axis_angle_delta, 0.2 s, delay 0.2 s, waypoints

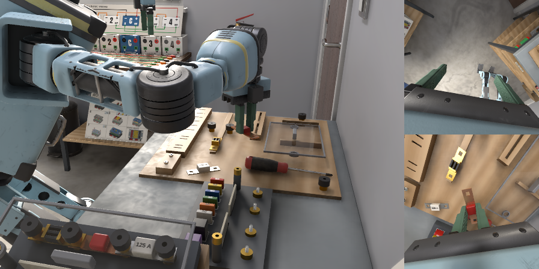R 514 -332 896, 0 -1 -100, 98 22 0, 20. L 418 369 1046, 0 0 -100, 0 -100 0, 110. Base. Camera 128 -1147 1255, 29 87 -39, 95 -32 0

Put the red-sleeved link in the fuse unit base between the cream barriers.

right position: -1.8 -10.0 1.6; rotation: 0.00 0.00 -1.00 14.4; gripper: 1.6
left position: 0.0 0.0 0.0
base: 0.0 0.0 0.0
